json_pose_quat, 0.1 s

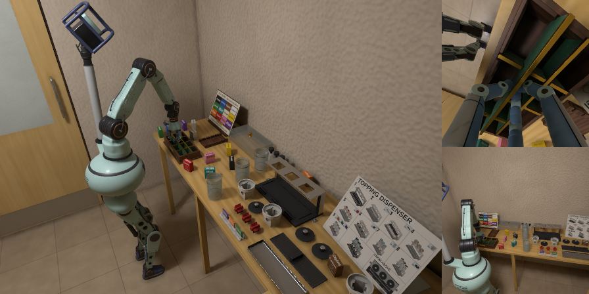R 387 152 57, -2 -8 -100, 100 -2 -2, 0, tips 0 -12 145, 5 4 144, -4 4 145. Base. Camera -160 -1641 1130, 38 76 -53, 88 -47 -5
{"arm": {"position": [0.387, 0.152, 0.057], "rotation": [0.021, 0.712, 0.701, -0.036], "gripper": 0.000, "thumb": [0.000, -0.012, 0.145], "index": [0.005, 0.004, 0.144], "middle": [-0.004, 0.004, 0.145]}, "base": [0.000, 0.000, 0.000]}

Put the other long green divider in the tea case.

{"arm": {"position": [0.387, 0.152, 0.039], "rotation": [0.016, 0.712, 0.701, -0.032], "gripper": 0.024, "thumb": [0.000, 0.011, 0.131], "index": [-0.020, -0.012, 0.122], "middle": [0.022, -0.013, 0.120]}}
